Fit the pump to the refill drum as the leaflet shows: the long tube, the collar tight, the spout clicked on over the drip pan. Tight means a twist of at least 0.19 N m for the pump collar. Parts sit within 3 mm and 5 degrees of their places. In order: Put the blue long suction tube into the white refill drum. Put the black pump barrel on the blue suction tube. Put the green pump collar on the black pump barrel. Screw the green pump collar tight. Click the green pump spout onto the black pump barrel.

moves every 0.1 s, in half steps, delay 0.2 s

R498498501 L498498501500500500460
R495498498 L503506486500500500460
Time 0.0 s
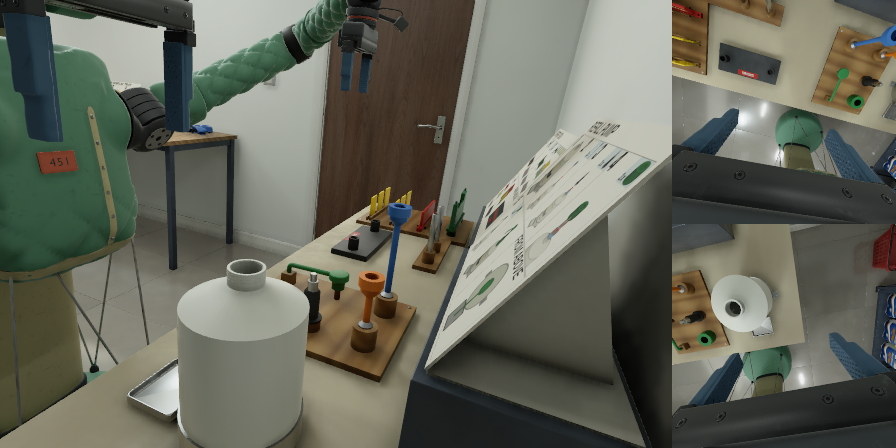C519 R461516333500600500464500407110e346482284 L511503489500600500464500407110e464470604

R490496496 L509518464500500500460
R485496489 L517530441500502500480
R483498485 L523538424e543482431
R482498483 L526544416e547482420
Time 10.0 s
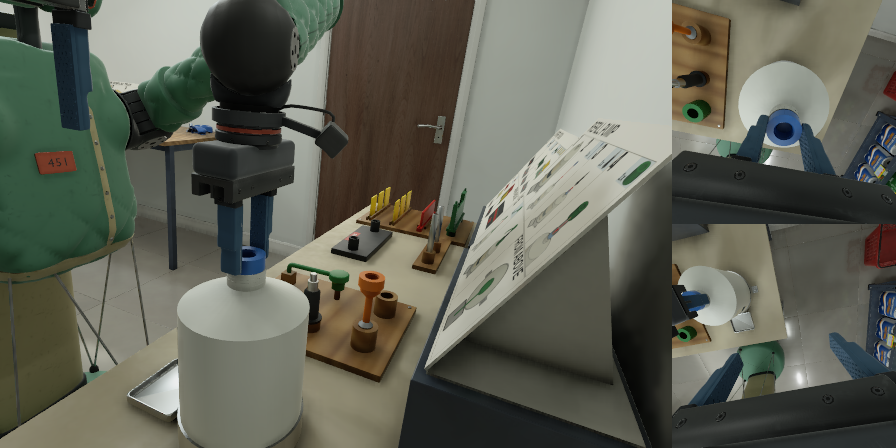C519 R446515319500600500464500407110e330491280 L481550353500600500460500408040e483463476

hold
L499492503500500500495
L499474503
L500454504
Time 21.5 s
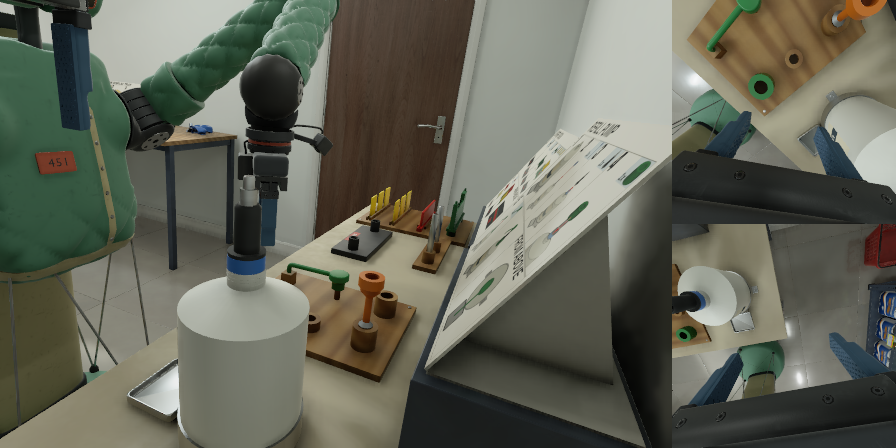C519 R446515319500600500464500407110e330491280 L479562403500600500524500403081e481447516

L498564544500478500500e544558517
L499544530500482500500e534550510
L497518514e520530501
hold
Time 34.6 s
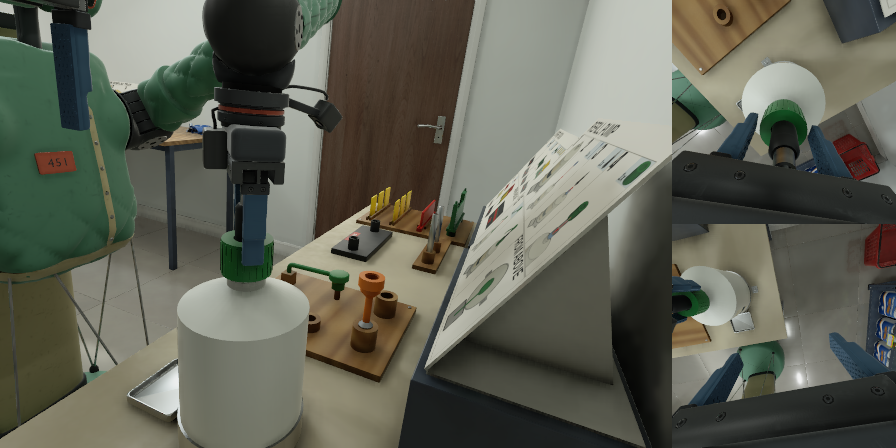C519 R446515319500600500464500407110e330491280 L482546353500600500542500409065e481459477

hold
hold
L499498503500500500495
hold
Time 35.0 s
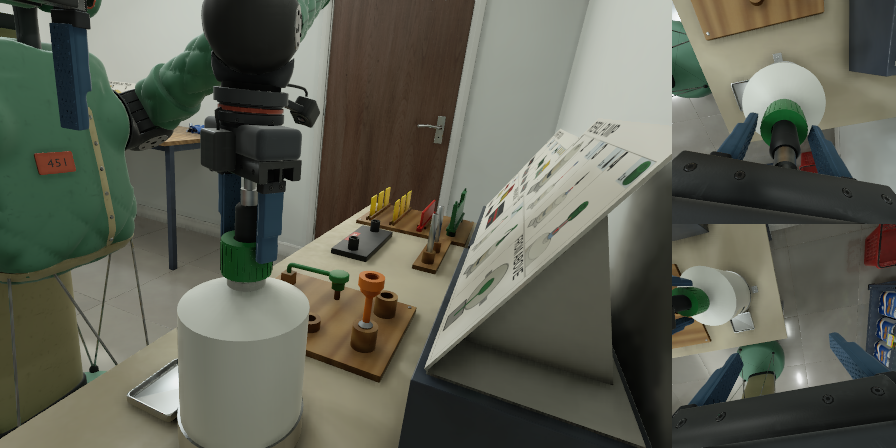C519 R446515319500600500464500407110e331491280 L482546353500600500567500426065e477455476

L497496503500500500495
hold
L499496503500500500495
hold
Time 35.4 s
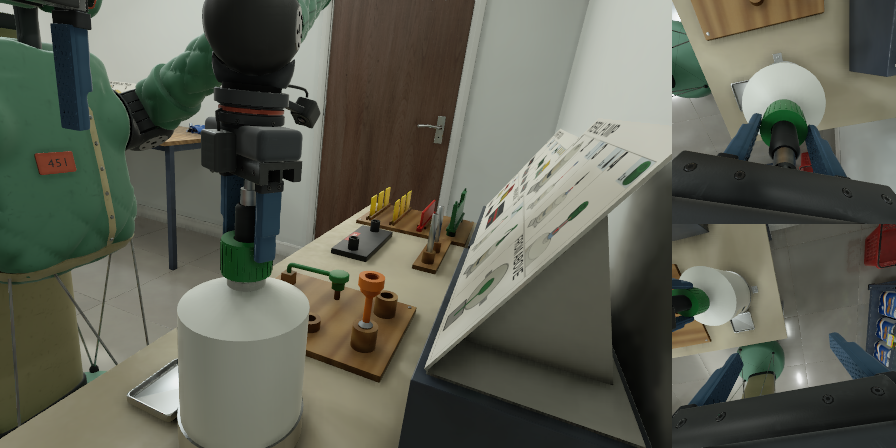C519 R446515319500600500464500407110e330491280 L482546353500600500567500426056e477456476

L499498503499500498495
hold
L499498503500508500500
L499498503498546501500
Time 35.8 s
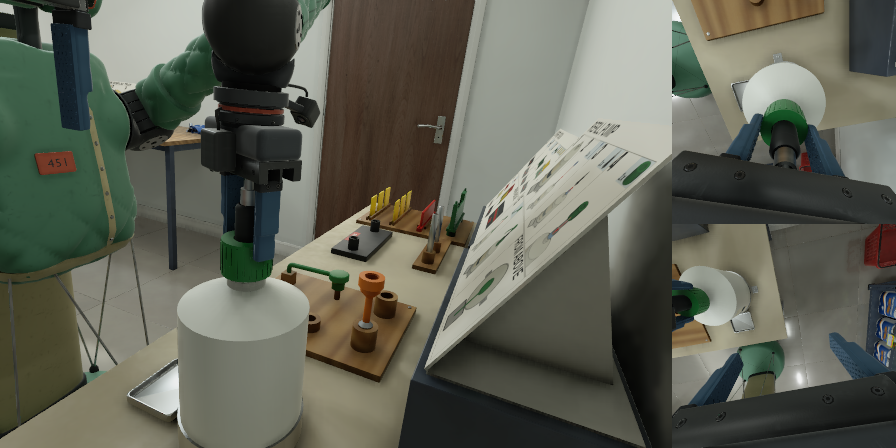C519 R446515319500600500464500407110e330491280 L482546353500600500567500426053e477455476

L499498503498586501500e535550496
L499498503500606500500
L499498503500610500500e538560493
L499498503501608502500
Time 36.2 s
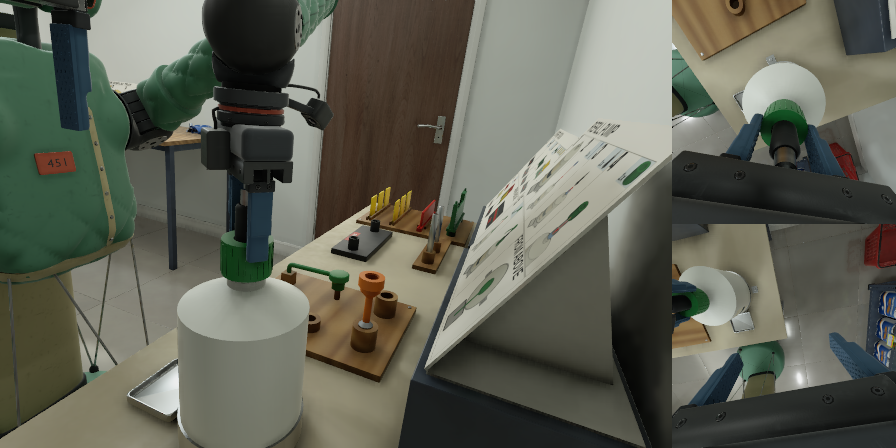C519 R446515319500600500464500407110e330491280 L482546353500600500540500408053e481460477

L499498503501608502500e531560492
L499498503500608500500
L499498503500612500500e524556490
L499498503500612500500
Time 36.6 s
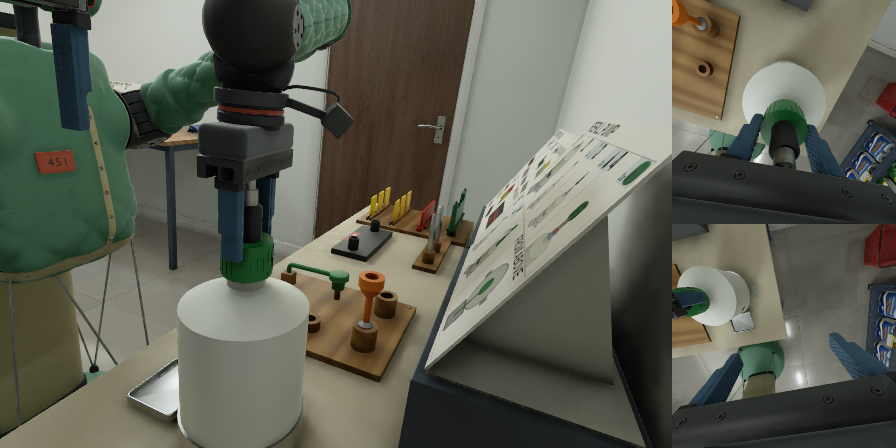C519 R446516319500600500464500407110e330491280 L482546353500600500461500408053e488470478

L499498503500612500500e521552487
L499498503501608502500
L499498503501610502500e516548487
L499498503500610500500
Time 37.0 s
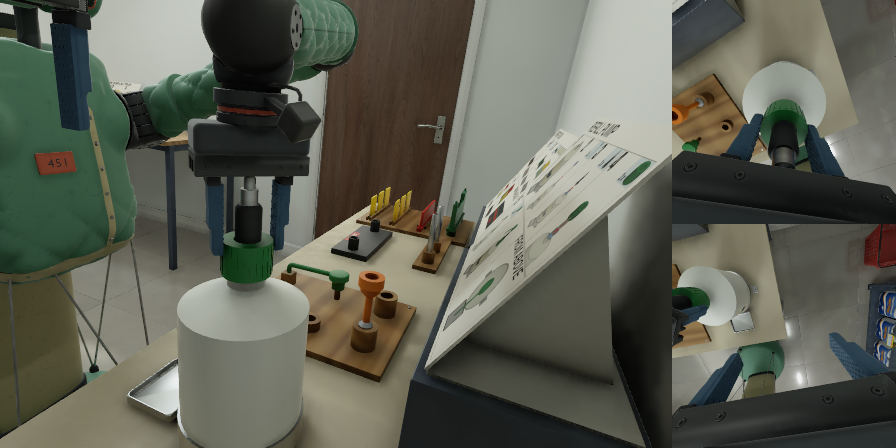C519 R446515319500600500464500407110e330491280 L482546353500600500406500466053e493479479

L499498503500610500500e513544488
L499498503501612502500
L499498503501610502500e510542487
L499498503501608502500
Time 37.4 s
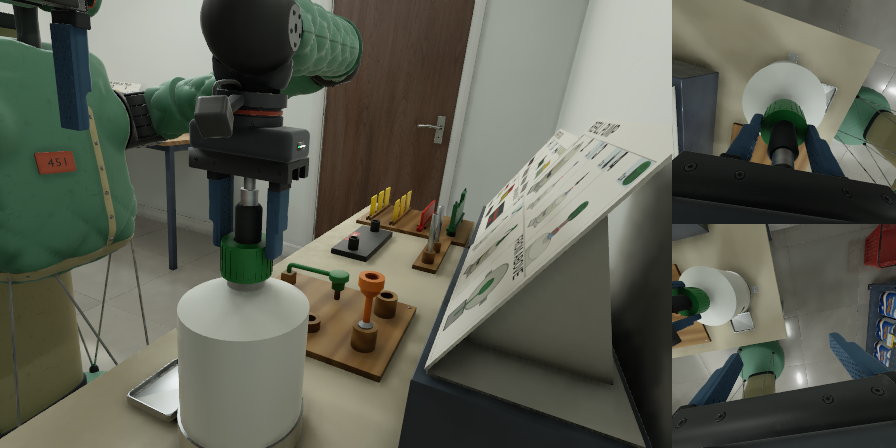C519 R446515319500600500464500407110e330491280 L482546353500600500411500545053e496487479

L499498503500608500500e507538486
L499498503500608500500
L499498503501610502500e505534485
L499498503501610502500
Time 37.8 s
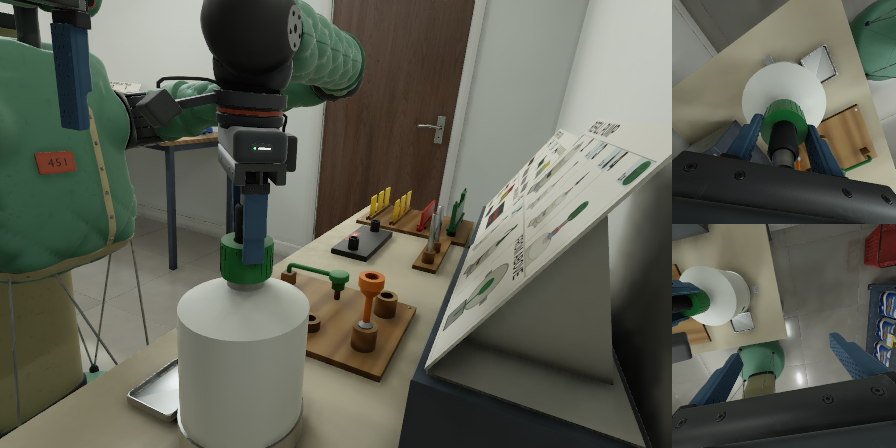C519 R446515319500600500464500407110e330491280 L482546353500600500471500596053e498494479

L499498503500612500500e504534483
L499498503500608500500
L499498503500608500500e502530484
L499498503500608500500
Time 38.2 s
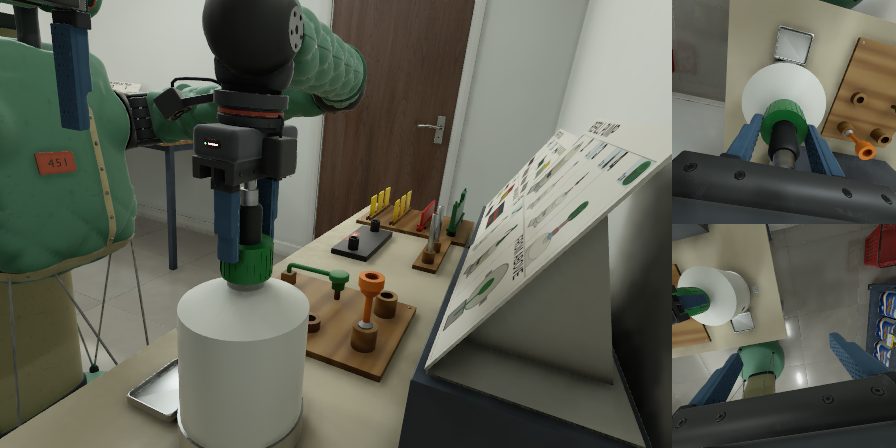C519 R446515319500600500464500407110e330491280 L482546353500600500550500587053e500500478

L499498503500604500500e501526487
L499498503500566500500
L499498503500524500500
L499498503500504500500
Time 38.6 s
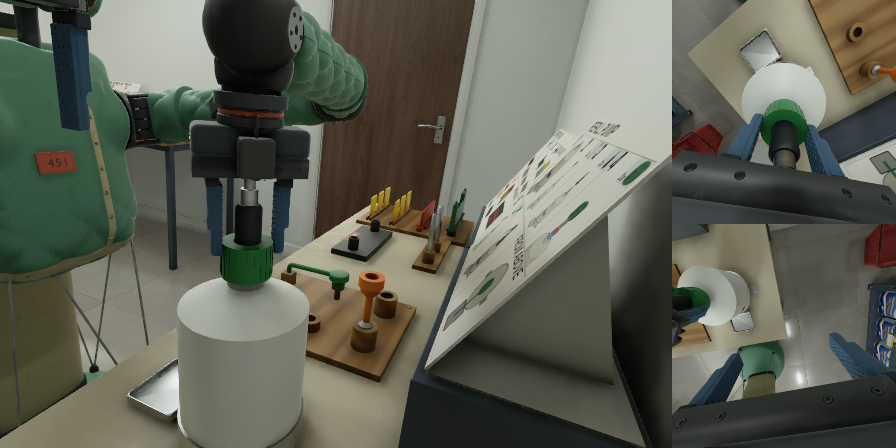C519 R446515319500600500464500407110e330491280 L482547353500600500597500526053e501504477

hold
hold
L499498503500500500511
hold
hold
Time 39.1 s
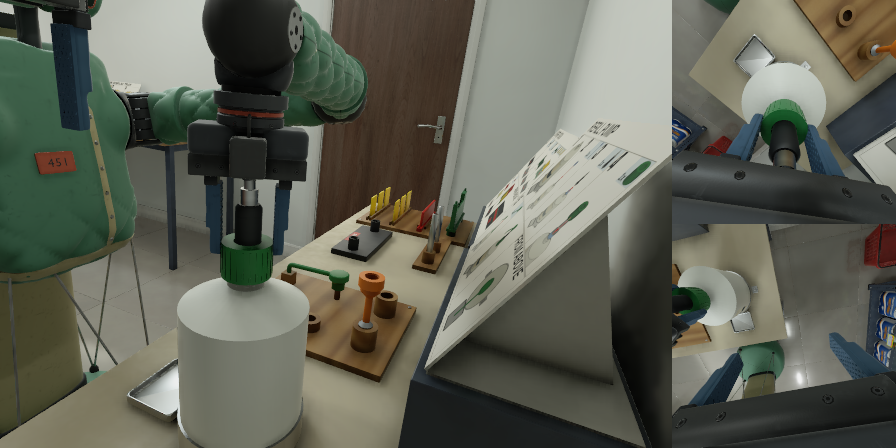C519 R446515319500600500464500407110e330491280 L482547353500600500599500515053e501505477

hold
L499496503500492500500
L497496503499454498500
L497496503499412498500e494488491
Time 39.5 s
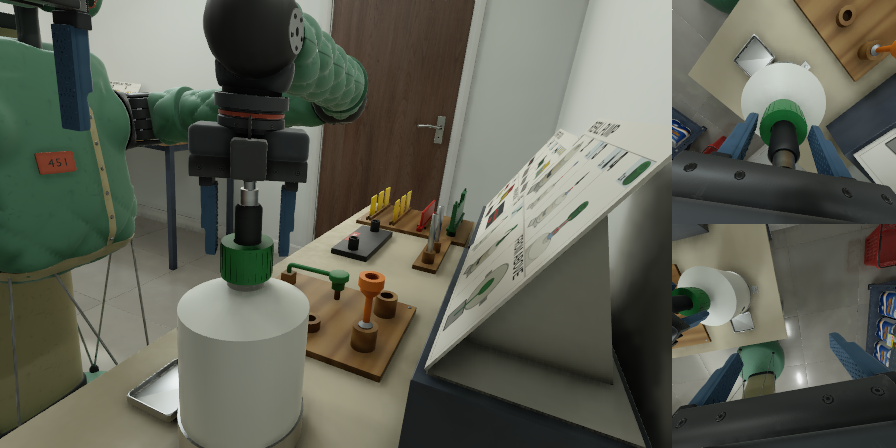C519 R446515319500600500464500407110e330491280 L482547353500600500599500516064e501505477

L499494503500390500500
L499494503498388501500e493482492
L499498503500390500500
L499496503500390500500e492482490
